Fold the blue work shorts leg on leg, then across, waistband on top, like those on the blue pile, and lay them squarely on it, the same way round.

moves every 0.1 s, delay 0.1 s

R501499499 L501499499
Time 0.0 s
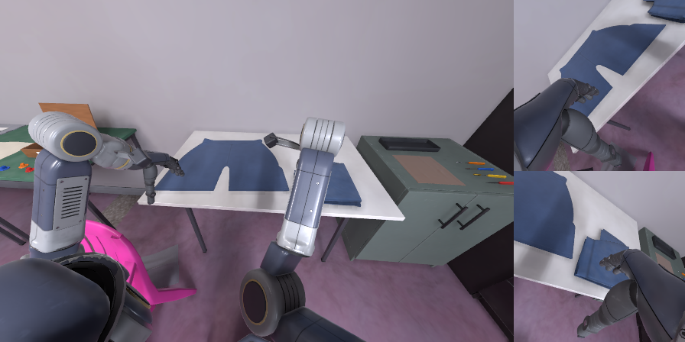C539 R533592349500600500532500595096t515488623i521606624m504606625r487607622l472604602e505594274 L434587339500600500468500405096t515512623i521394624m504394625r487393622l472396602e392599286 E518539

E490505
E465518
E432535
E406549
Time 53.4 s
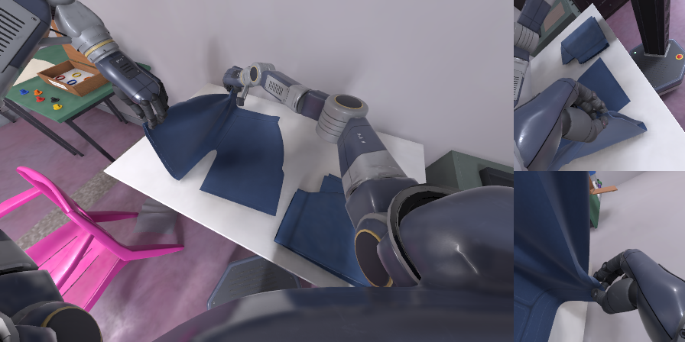C556 R474610428494583556412469537000t516543623i524558626m504558626r487551621l473552610e548569330 L432573334484598506409483538000t517456622i523443625m504447624r488449622l473447609e391542278 E485556

R507495496 L513484494501500501500
R508496496501500501500 L515488493501500501500
R508498495 L518493492500500501500m500506497e505493502
R509499495 L521496491500500501500
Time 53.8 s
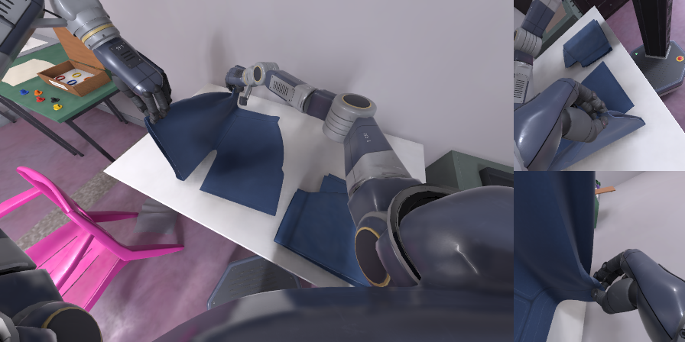C556 R476608427493582556413468537000t516543623i524558626m504558626r487551621l473552610e553569330 L438566331482598507410481538000t517456622i523443625m504446625r488449622l473447609e392538279 E485556

R511499495500500501500 L525499489501500502500
R512500495 L527502488501500502500
R513501494501500501500 L529505488501500502500
R514502494501500501500 L531508487e507499506
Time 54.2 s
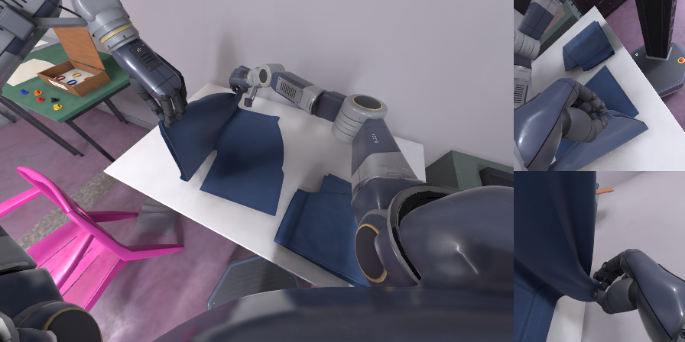C556 R480608425492582556413467537000t516543623i524558626m504558626r487551621l473552610e558569329 L448566328479598507410478538000t517456622i523443625m504446625r488449622l473447609e394537280 E485556

R514503494500500502500 L531510487501500501500e507499506
R514503494 L530511487501500502500t502477488e509499508
R513504494501500501500 L530512487e510501509
R513505494501500501500 L530512488501500501500e511502510
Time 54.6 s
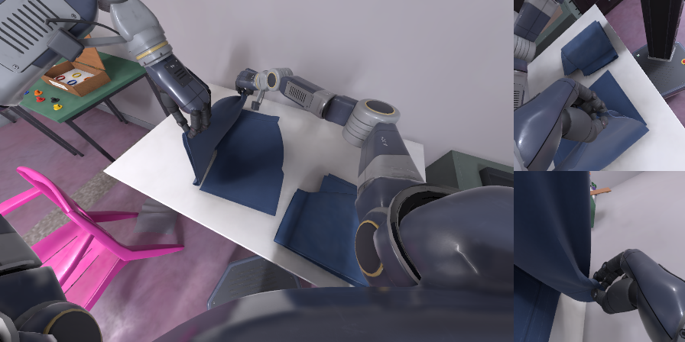C556 R486609423490582557414464537000t516543623i524558626m504558626r487551621l473552610e565571327 L461571323476597508411475538000t517456622i523443625m504446624r488449622l473447609e397536283 E485556

R513505494 L529513488501500502500e512501510
R512505494500500501500 L529515488501500502500e513500510
R511506494501500502500 L528517488501500501500
R511506494 L526518488501500501500
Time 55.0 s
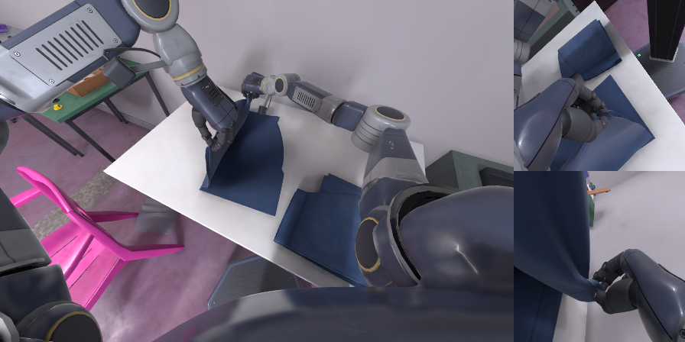C556 R492612421489581557414463536000t516543623i524558626m504558626r487551621l473552610e571573325 L474577318473596509412472538000t517456622i523443625m504447624r488449622l473447609e402536287 E485556

R511508494500500501500 L525519489501500502500
R510508495500500501500 L525521489
R510509495501500501500 L524522490501500501500e515505510
R510508496501500501500 L523522490501500502500e517503510
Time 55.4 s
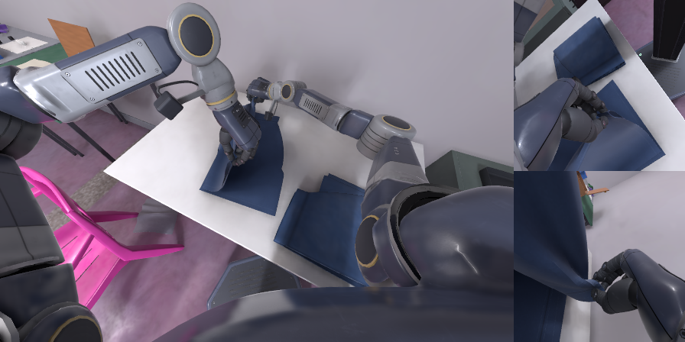C556 R496616419487581558415461536000t516543623i524558626m504558626r487551621l473552610e576578322 L485585314471595510413469537000t517456622i523443625m504447624r488449622l473447609e409538292 E485556

R509509495501500502500 L523522490501500502500e517505510
R508509495 L522524490501500501500e517508510
R507511496500500501500 L521525490501500501500e517510510
R507510496500500501500 L519526491501500501500e518509509
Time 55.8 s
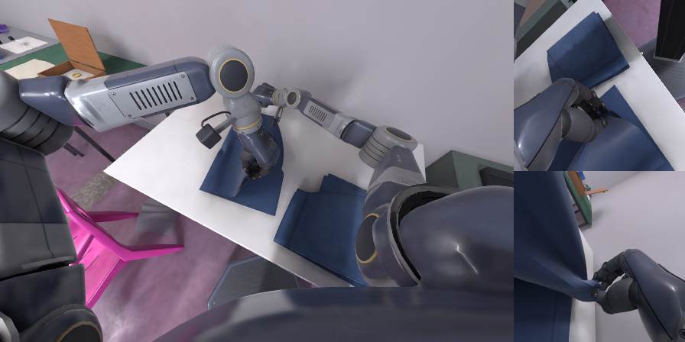C556 R501620417486579559416459535000t516543622i524557626m504558626r487551621l473552610e579583318 L495595310468594512414466537000t517456622i523443625m504447624r488449622l473447609e416540296 E485556

R507510496501501501500 L517526492501500501500e517509508
R505509497 L515524492501500501500e515509507
R504509497500500501500 L513524493501500501500e516511507
R504509497500500501500 L512525494501500501500e515511506
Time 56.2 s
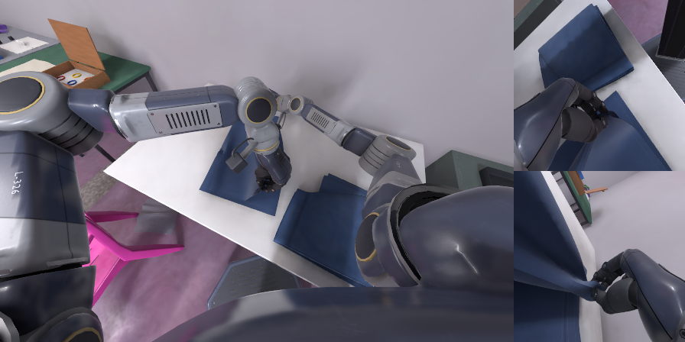C556 R504625416485579560417457536000t515543622i524557626m504558626r487551621l473552610e580589316 L503607307465593513414463536000t517456622i523443625m504447624r488449622l473447609e424543299 E485556

R503508497501500501500 L510524494500500501500
R503507498 L508521495500500501500
R502506498 L506518496501500501500
R501505498 L505517496
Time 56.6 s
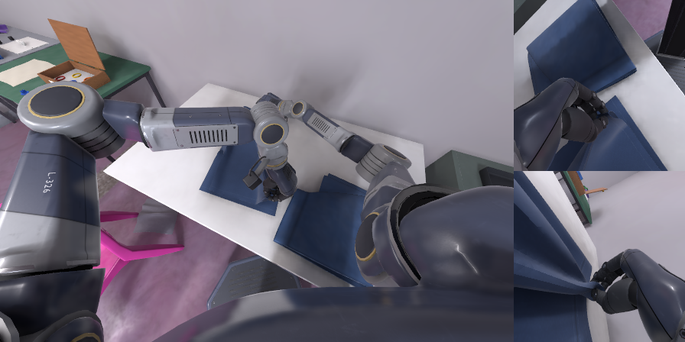C556 R505629415483578560418455535000t515543622i524557626m504558626r487551621l473552610e579594313 L507617305463592513415461536000t517456622i523443625m504447624r488449622l473447609e430548302 E485556

R500504498500500501500 L504514496
R500503499 L502511497500500501500e504502501
L501506498e505501501
Le501500500
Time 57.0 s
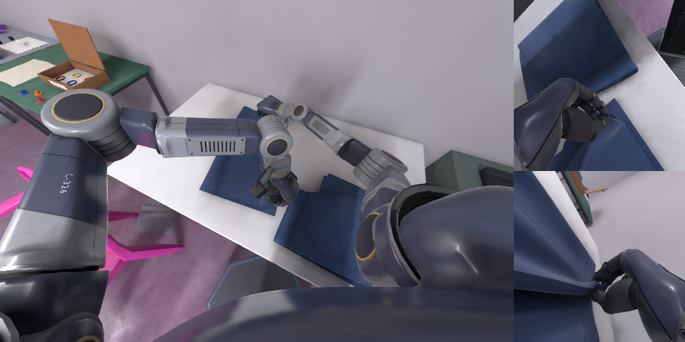C556 R506631415483578560418455535000t515543622i524557626m504558626r487551621l473552610e579596312 L509623304462591514416460536000t517456622i523443625m504447624r488449622l473447609e433550303 E485556

hold
hold
hold
hold
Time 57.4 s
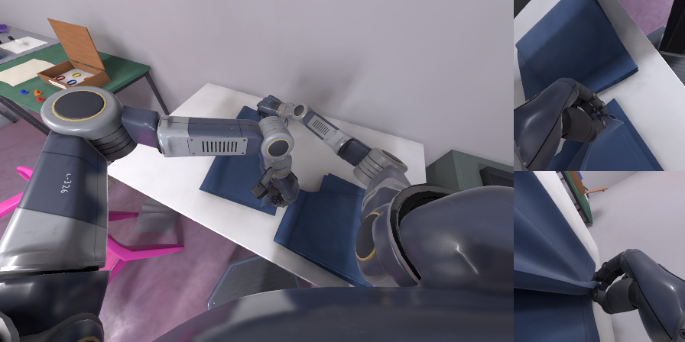C556 R506631415483578560418455535000t515543622i524557626m504558626r487551621l473552610e579596312 L509623304462591514416459536000t517456622i523443625m504447624r488449622l473447609e433550303 E485556

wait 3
R501499499
R502500498
R500500498499500497500t502518492i496486494m500492496r500501500l500502500e501490505
R499499499498499493500t501503499i497495498m500497498r500506501l500505500e501479511
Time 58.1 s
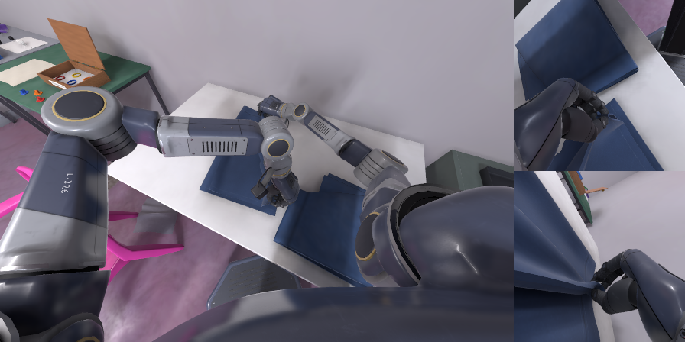C556 R507632415483579559418455536000t515543622i524557626m504558626r487551621l473552610e579596312 L509624304462591514416459536000t517456622i523443625m504447624r488449622l473447609e433550303 E485556

R498498500498499491500t500493501i498501499m500500499r500508500l498509500
R499499499497500492500t501491502i499503500m501502500r500508500l500505499
R499499499497500492500t501490502i500505500m500504500r500506500l500506500
R499499499497499492500t501491501i500505500m500505500r500505500l501505500
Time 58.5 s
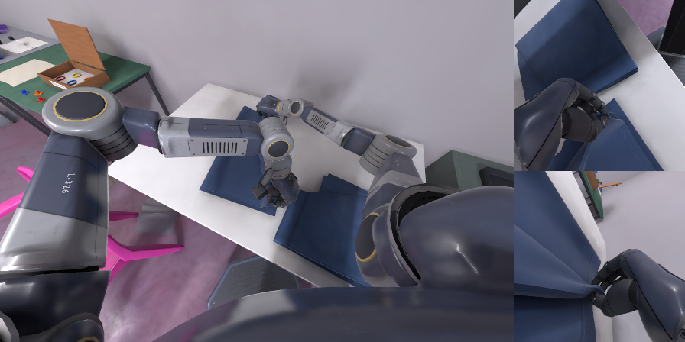C556 R507632415492582556413467536009t515535624i521559625m504559625r487559621l472560609e580587316 L509624304462591513416459536000t517456622i523443625m504447624r488449622l473447609e433550303 E485556

R498499499497499492500t500494500r500504500l500506500
R499499499497499491500t500498500i500503500m500503500r500503500l500504500
R499498498497499491500t500499500i500503500m500503500r500504500l500504500
R499498498497500492500t500498500i500504500m500504500r500504500l500505500
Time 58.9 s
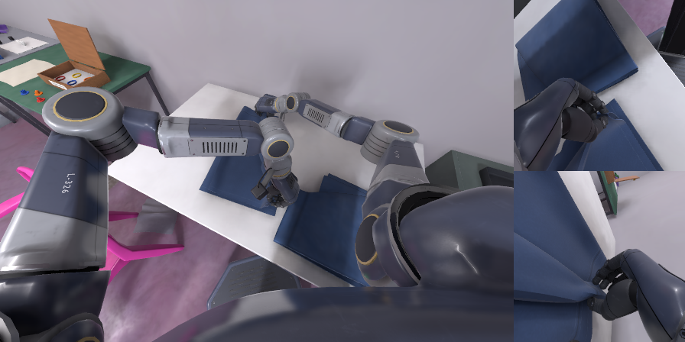C556 R507632415502585552409481536021t515528625i521564625m504564625r487564621l472566609e578579320 L509624304462591514416459536000t517456622i523443625m504447624r488449622l473447609e433550303 E485556

R499499499497500492500i500504500m500504500r500504500
R498499499497499492500t500497500l500503500
R498499498497499492500t500497500i500503500m500503500r500504500l500503500
R499499498498499492500e489487507
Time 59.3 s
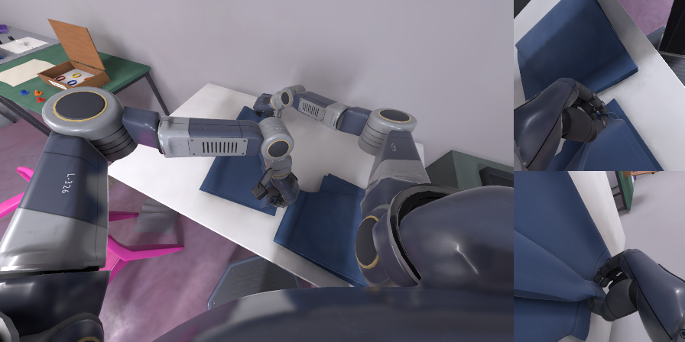C556 R507632415512587548407494536028t515526625i521568625m504568625r487568621l472570609e574574323 L509624304462591514416459536000t517456622i523443625m504447624r488449622l473447609e433550303 E485556

R503499497499500495500i500502500m500502500l500502500
R507498496
R510499495
R509499495
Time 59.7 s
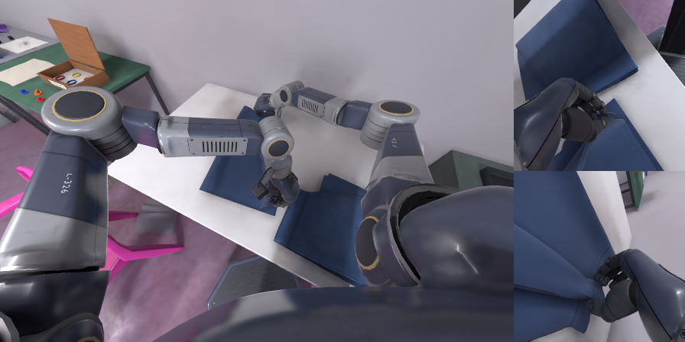C556 R510632414518587547407500536031t515524625i521570625m504570625r487571621l472573609e573569324 L509623304462591514416459536000t517456622i523443625m504447624r488449622l473447609e433550303 E485556

R508499495
R508499496
R508499496
R508499495
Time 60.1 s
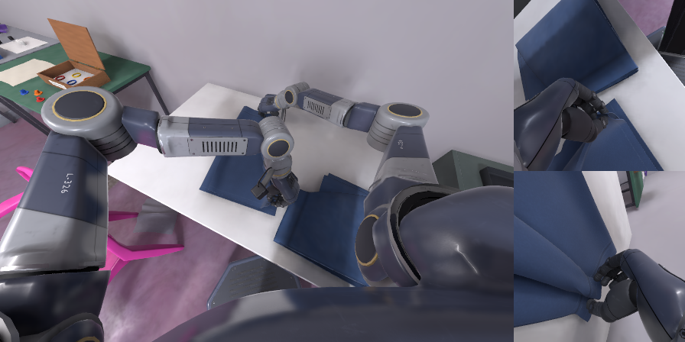C556 R514632413518587547407500536032t515524625i521571625m504570625r487571621l472573609e577570323 L509624304462591514416459536000t517456622i523443625m504447624r488449622l473447609e433550303 E485556

R509500495
R509500495
R508499495
R509499495
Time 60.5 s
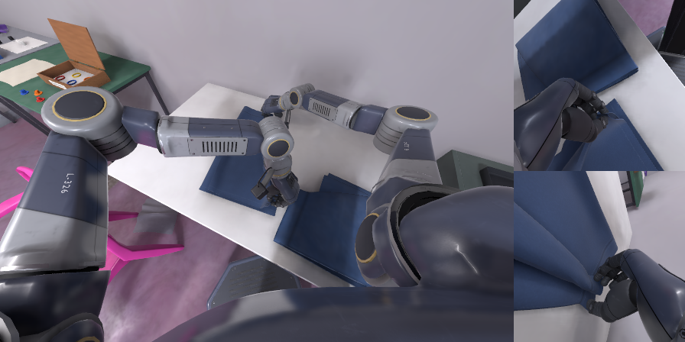C556 R517632411517587547407499536032t515524625i521571625m504570625r487571621l472573609e580570321 L509624304462591514416459536000t517456622i523443625m504447624r488449622l473447609e433550303 E485556

R509499495
R509499496i500499500
R508500496
R508500495
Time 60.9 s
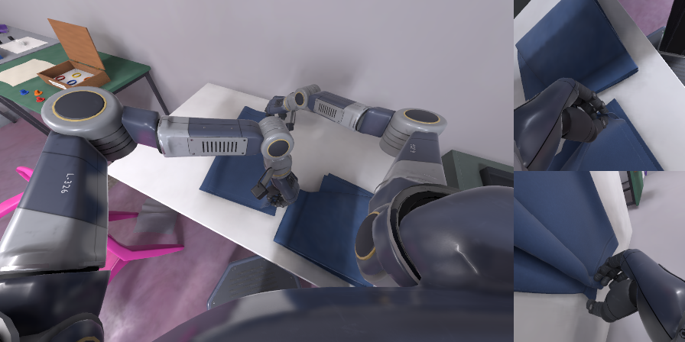C556 R522632410517587547407499536032t515524625i521571625m504570625r487571621l472573609e584571319 L509624304462591514416459536000t517456622i523443625m504447624r488449622l473447609e433550303 E485556

R509499495
R509498495
R510496495e506495497
R511492494e508494495
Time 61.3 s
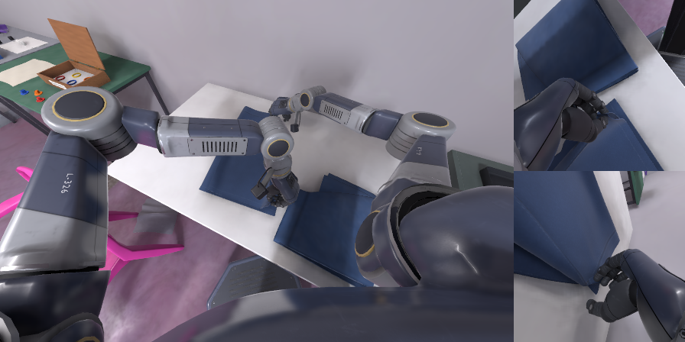C556 R526632408517587547407499536032t515524625i521570625m504570625r487571621l472573609e587571317 L509624304462591514416459536000t517456622i523443625m504447624r488449622l473447609e433550303 E485556

R512486493
R510482492
R508479493
R506481492
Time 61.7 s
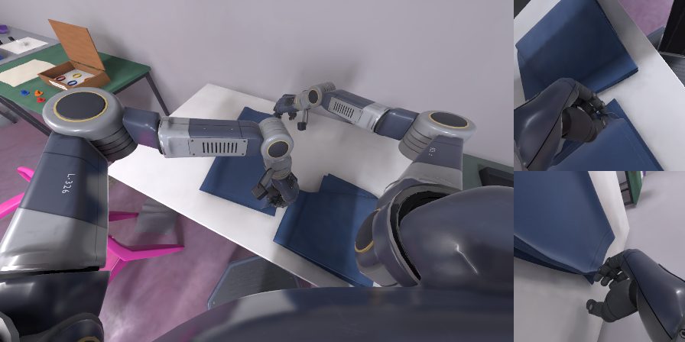C556 R531626406517587547407499536031t515524625i521570625m504570625r487571621l472573609e592568313 L509624304462591514416459536000t517456622i523443625m504447624r488449622l473447609e433550303 E485556

R503487495
R501495498
hold
hold
hold
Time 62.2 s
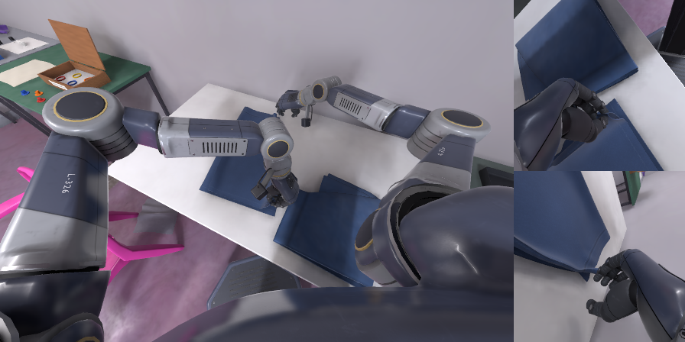C556 R532622404518587547407500536031t515524625i521570625m504570625r487571621l472573609e594566312 L509624304462591514416459536000t517456622i523443625m504447624r488449622l473447609e433550303 E485556

R499499498
hold
hold
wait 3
L502504496
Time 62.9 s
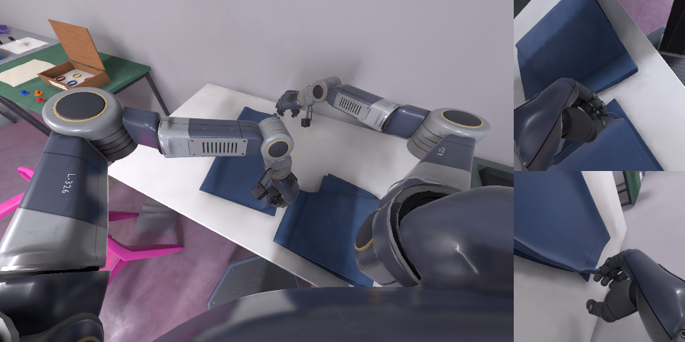C556 R532622404518587547407500536031t515524625i521570625m504570625r487571621l472573609e594566312 L509624304462591514416459536000t517456622i523443625m504447624r488449622l473447609e433550303 E485556

L505509494
L506511493501500501500
L505511493501500502500
L503511493501500502500
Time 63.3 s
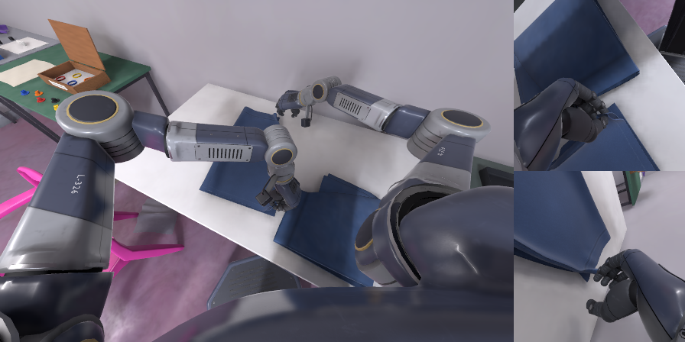C556 R532622404518587547407500536031t515524625i521570625m504570625r487571621l472573609e594566312 L511628302461591514416458536000t517456622i523443625m504447624r488449622l473447609e436552303 E485556

L501511494
L500510495
L500508497
Li496518493r500501500l500501500
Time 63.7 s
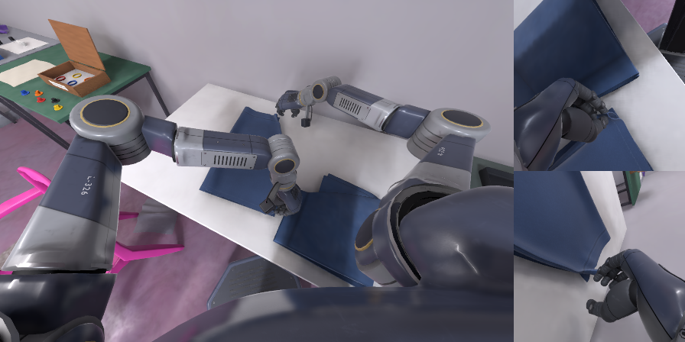C556 R532622404518587547407500536031t515524625i521570625m504570625r487571621l472573609e595566312 L512632301460590515417457535000t517456622i523443625m504449624r488449622l473447609e438554304 E485556

Lt502476488
Lm501504497
Lt503476488i500519492
L498503498
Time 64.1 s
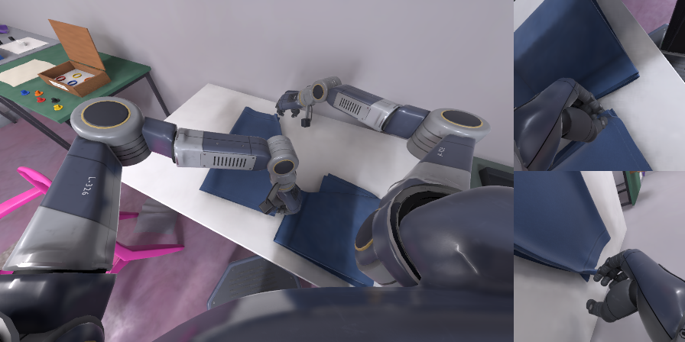C556 R532622404518587547407500536031t515524625i521570625m504570625r487571621l472573609e595566312 L513633301461591515416458535000t516456622i518443626m504449624r488450622l473448609e438555304 E485556

Lt503476488
hold
L498501498500501501500t502477489m500504498
L498499498499501499500t501486494i504515495m500501499r500498500l500498500
L498496499499500497500t499502500i504504498m500494501r500493500l499493500
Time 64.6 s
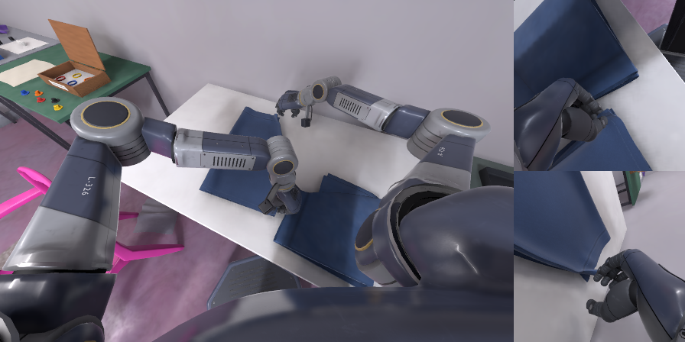C556 R532622404518587547407500536031t515524625i521570625m504570625r487571621l472573609e594566312 L512633301461591515416459536000t516455622i516442626m504449624r488450622l473448609e437555304 E485556

L498494499498500496500t498511502i504498499m500491501r500490500l500489500
L499494499498500494500t497512502r500491500
L499496499498500493500t498515502i501492500m500491501r500492500l500493500
L500496499497500492500t500508500i500494500m500495500r500494500l500495500
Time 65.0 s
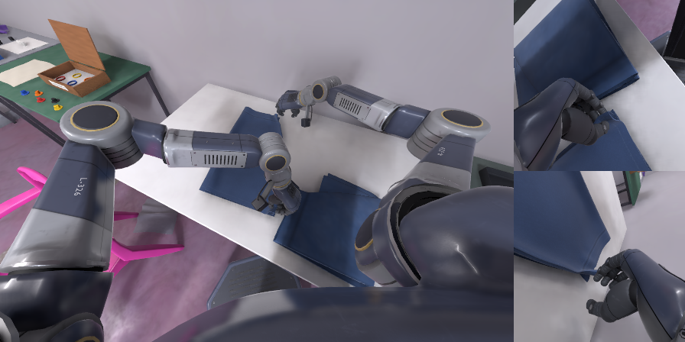C556 R532622404518587547407500536031t515524625i521570625m504570625r487571621l472573609e594566312 L512631301468594512413466537010t515465624i521441625m504440625r488440622l473438609e433556303 E485556

L501494498497500491500t500506500i500494500m500494500r500493500l500493500e485507497
L502493498497500492500t500503500i500496500e487506498
L504492498497500493500t500505500i500495500m500495500r500494500l500494500e490505498
L504490497497500493500t500505500i500495500m500495500r500495500l500495500e493507498
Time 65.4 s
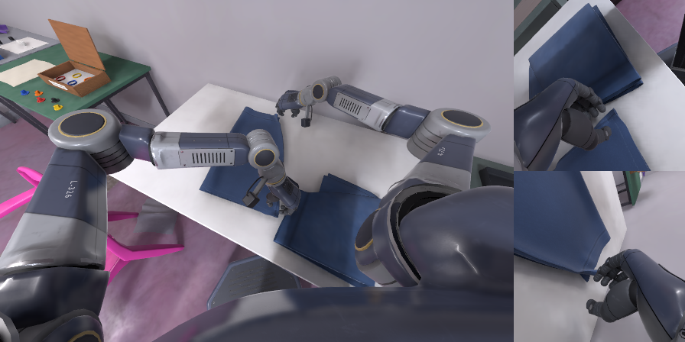C556 R532622404518587547407500536031t515524625i521570625m504570625r487571621l472573609e595566312 L514629300480598507410479538025t515473624i521433625m504433625r488433622l472431609e426559302 E485556

L505488497498500493500t500506500i500494500m500494500r500494500l500494500e493506498
L504487497498500494500m500495500l500495500e493505498
L503485497498500495500t500506500i500495500m500495500r500495500l500495500e493503498
L502486498498500496500e496499499
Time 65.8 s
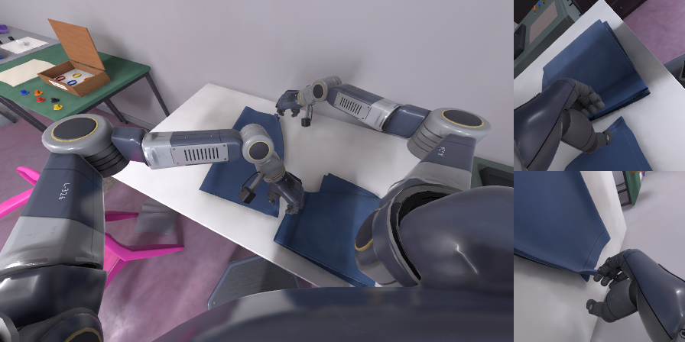C556 R532622404518587547407500536031t515524625i521570625m504570625r487571621l472573609e595566312 L516623299490599504408489539037t515479624i521427625m504427625r488427622l472424609e423561301 E485556

Re498498502 Le498499500
L500498499l500499500
hold
hold
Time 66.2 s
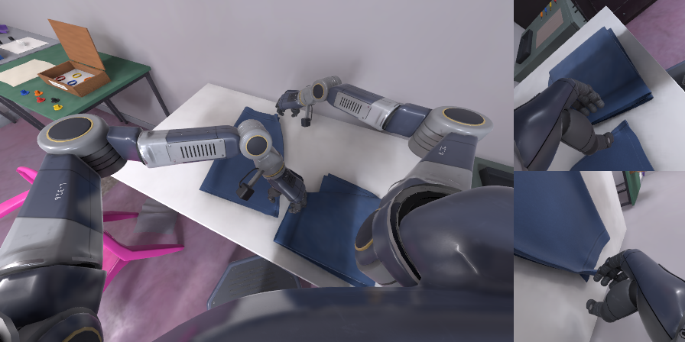C556 R532622404517587547407500536031t515524625i521570625m504570625r487571621l472573609e594565312 L517621299492600502408492539044t514483624i521424625m504424625r488424622l472422609e422561301 E485556

hold
hold
hold
L500499499
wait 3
R499497499 L499498499
R499492499e498494501 L499492499e499494500
R499485499e498486502 L499485499e499487500
